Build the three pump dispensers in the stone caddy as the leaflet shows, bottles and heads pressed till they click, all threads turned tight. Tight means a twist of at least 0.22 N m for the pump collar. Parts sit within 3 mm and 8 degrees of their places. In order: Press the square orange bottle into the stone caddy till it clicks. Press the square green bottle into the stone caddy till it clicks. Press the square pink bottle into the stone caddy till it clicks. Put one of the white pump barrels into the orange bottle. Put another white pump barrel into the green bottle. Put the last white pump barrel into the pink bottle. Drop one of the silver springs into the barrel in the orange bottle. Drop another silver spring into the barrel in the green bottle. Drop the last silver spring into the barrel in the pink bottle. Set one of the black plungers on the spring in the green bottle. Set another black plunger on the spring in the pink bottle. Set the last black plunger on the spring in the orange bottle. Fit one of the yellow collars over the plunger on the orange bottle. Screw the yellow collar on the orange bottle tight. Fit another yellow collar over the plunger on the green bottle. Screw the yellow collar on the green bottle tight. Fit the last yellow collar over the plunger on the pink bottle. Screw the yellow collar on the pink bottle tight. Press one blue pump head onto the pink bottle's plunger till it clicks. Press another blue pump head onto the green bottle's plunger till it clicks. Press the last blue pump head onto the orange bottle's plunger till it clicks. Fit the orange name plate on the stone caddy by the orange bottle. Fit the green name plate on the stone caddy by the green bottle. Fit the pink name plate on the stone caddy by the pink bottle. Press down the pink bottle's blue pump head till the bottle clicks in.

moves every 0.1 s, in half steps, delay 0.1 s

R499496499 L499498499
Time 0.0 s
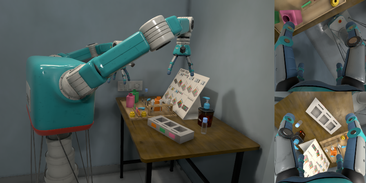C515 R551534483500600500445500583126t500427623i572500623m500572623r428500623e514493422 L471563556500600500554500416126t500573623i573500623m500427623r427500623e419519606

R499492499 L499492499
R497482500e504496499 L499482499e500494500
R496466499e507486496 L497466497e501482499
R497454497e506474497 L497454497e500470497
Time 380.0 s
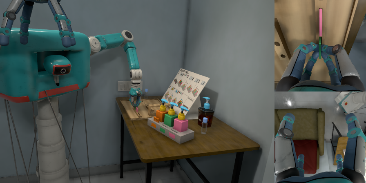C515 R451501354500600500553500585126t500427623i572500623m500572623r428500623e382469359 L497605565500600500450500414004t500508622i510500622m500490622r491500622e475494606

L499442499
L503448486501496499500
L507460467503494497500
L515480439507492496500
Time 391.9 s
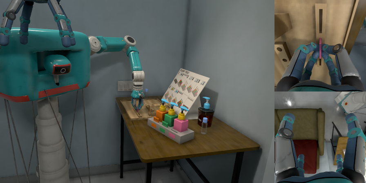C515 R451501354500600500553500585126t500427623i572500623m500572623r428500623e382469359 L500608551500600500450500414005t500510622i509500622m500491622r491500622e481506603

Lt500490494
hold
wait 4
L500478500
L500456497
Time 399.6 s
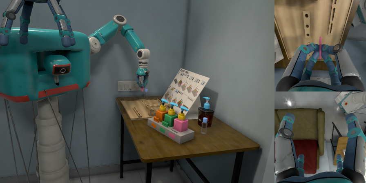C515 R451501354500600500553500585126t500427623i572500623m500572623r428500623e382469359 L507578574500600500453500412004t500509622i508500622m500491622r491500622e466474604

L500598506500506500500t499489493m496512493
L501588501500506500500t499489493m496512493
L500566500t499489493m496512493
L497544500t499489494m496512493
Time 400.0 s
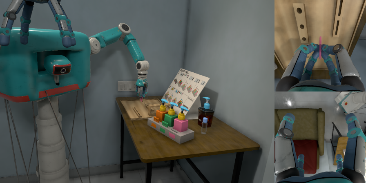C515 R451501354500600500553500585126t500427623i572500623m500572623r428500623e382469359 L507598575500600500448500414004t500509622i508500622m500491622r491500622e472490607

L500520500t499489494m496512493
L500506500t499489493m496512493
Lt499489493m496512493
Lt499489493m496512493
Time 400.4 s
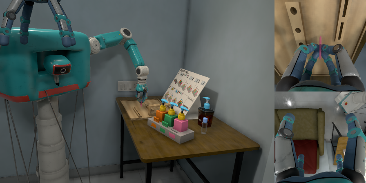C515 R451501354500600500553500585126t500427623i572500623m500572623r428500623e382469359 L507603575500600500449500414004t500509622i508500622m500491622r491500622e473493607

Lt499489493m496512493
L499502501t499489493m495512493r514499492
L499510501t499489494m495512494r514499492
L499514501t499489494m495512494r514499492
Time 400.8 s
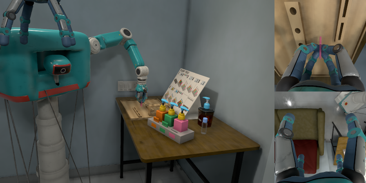C515 R451501354500600500553500585126t500427623i572500623m500572623r428500623e382469359 L507604575500600500449500414004t500509622i508500622m500491622r491500622e473494607

L500512500t499489494i482499488m495512493r514499492
L500512500t499489493i482499488m495512493r514499492
L499512501t499489493i482499488m495512493r514499492
Lt499489493i482499488m495512493r514499492
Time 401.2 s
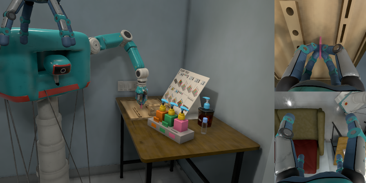C515 R451501354500600500553500585126t500427623i572500623m500572623r428500623e382469359 L507608575500600500449500414004t500509622i508500622m500491622r491500622e474497607

Lt499489493i482499488m495512493r514499492
L500498500t499489493i482499488m495512493r514499492
Lt499489493i482499488m495512493r514499492
Lt499489494i482499488m495512493r514499492
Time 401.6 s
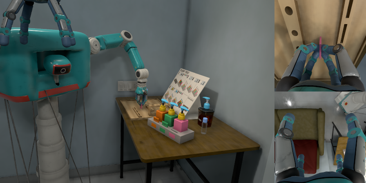C515 R451501354500600500553500585126t500427623i572500623m500572623r428500623e382469359 L507608575500600500449500414004t500509622i508500622m500491622r491500622e474497607

Lt499489494i482499488m495512493r514499492
Lt499492495i486499491m497509495r511499494
Lt500497498i495500497m499503498r504500498
L499496501t500501500i501500500m500499500r499500500
Lt500502500i502500500m500498500r498500500
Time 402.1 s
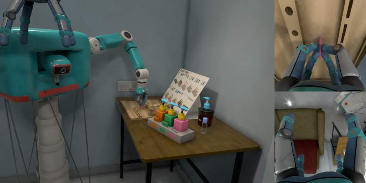C515 R451501354500600500553500585126t500427623i572500623m500572623r428500623e382469359 L507608575500600500449500414007t500510622i510500622m500490622r490500622e474497607

Lt500503500i503500500m500497500r497500500
Lt500504500i504500500m500496500r496500500
Lt500509500i510500500m500491500r491500500
Lm500492501r492500501
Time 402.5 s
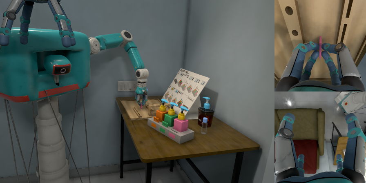C515 R451501354500600500553500585126t500427623i572500623m500572623r428500623e382469359 L507608575500600500449500414017t500516622i514500622m500485622r485500622e474497607

Lt500505501i506500501
hold
hold
L499498499t500504500i504500500m500495500r496500500
Lr496500500
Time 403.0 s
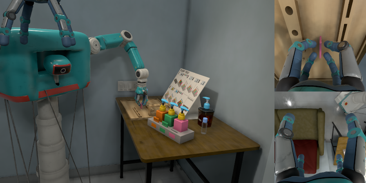C515 R451501354500600500553500585126t500427623i572500623m500572623r428500623e382469359 L507608575500600500449500414029t500521623i521500623m500479623r479500623e474497607

hold
L500494500
L500482500
L499468501
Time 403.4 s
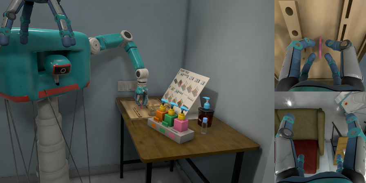C515 R451501354500600500553500585126t500427623i572500623m500572623r428500623e382469359 L507606575500600500449500414036t500524623i524500623m500475623r476500623e474496607

L499458501
L497454500
L499462501
L500476500
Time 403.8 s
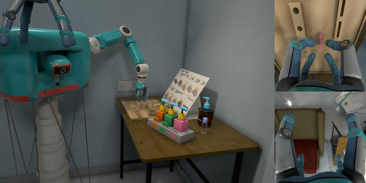C515 R451501354500600500553500585126t500427623i572500623m500572623r428500623e382469359 L507598575500600500449500414036t500524623i524500623m500475623r476500623e472488606

L500488500
hold
hold
L500512500500502500500t500496500i496500500m500504500r504500500
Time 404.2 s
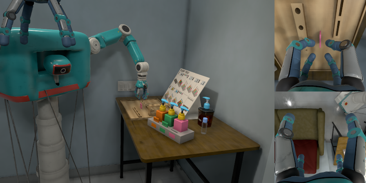C515 R451501354500600500553500585126t500427623i572500623m500572623r428500623e382469359 L507596575500600500448500414036t500524623i524500623m500475623r476500623e471487606

L500528500500504500500t500488500i488500500m500512500r511500500
L499538501t500488500i488500500r512500500
L499540501500502500500t500491500m500510500
L499532501t500496498i493500497m500507497r507500497
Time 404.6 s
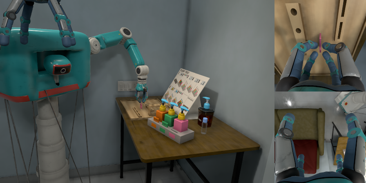C515 R451501354500600500553500585126t500427623i572500623m500572623r428500623e382469359 L507604575500600500447500415013t500513623i514500623m500486623r486500623e473494607

L499522501t500497500i496500500m500503500r503500500
Lt500497499i496500498m500504498r504500498
Lt500493496i490500495m500510495r510500495
Lt500489493i484500490m500516490r516500490
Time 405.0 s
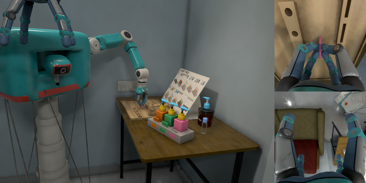C515 R451501354500600500553500585126t500427623i572500623m500572623r428500623e382469359 L507607575500600500446500416007t500510622i510500622m500490622r490500622e474497607

Li484500490
L500498500i485500491m500514492r514500492
hold
hold
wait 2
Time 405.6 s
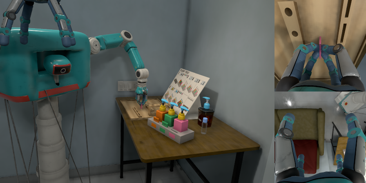C515 R451501354500600500553500585126t500427623i572500623m500572623r428500623e382469359 L507608575500600500446500416005t500509622i509500622m500491621r491500621e474497607

L499476499
L497452500
L499424501500496500500
L499408493500492500500
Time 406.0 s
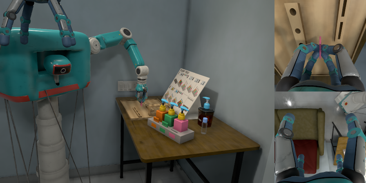C515 R451501354500600500553500585126t500427623i572500623m500572623r428500623e382469359 L507598575500600500447500415005t500509622i509500622m500491621r491500621e472489606

L503416463503492497500
L504440431507492496500
L505468407510492496500
L506488397511492494500
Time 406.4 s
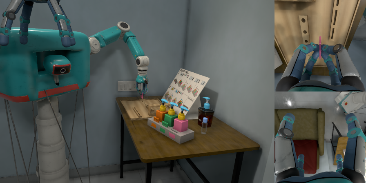C515 R451501354500600500553500585126t500427623i572500623m500572623r428500623e382469359 L508585562503600505453506412005t500509622i509500622m500491621r491500621e472487605

L509498391511492491500e562604480
L510500392511492491500
L509500391510492493500
L508500392510490493500
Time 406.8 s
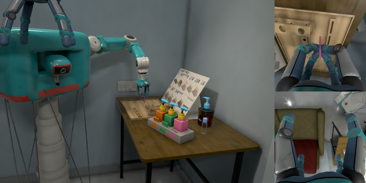C515 R451501354500600500553500585126t500427623i572500623m500572623r428500623e382469359 L510585537508599513459515410005t500509622i509500622m500491621r491500621e487510597

L508500392511492491500
L506502391510492490500
L509502391510492490500
L515502394508492491500e544530381
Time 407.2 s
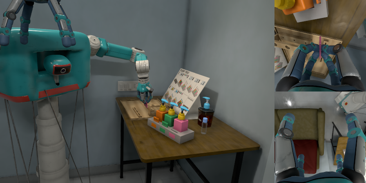C515 R451501354500600500553500585126t500427623i572500623m500572623r428500623e382469359 L513586513514597522467525409005t500509622i509500622m500491621r491500621e500527574

L526508399506492494500e536510387
L542512403503492494500
L553516409500492497500
L557518413497492497500
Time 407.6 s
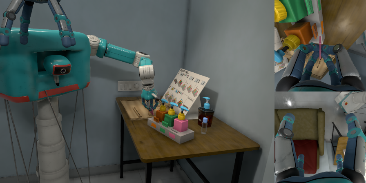C515 R451501354500600500553500585126t500427623i572500623m500572623r428500623e382469359 L522589492516595526474529408005t500509622i509500622m500491621r491500621e505529550

L560518416497492497500
L564518420497492497500
L570520429497492497500
L572518444497494497500
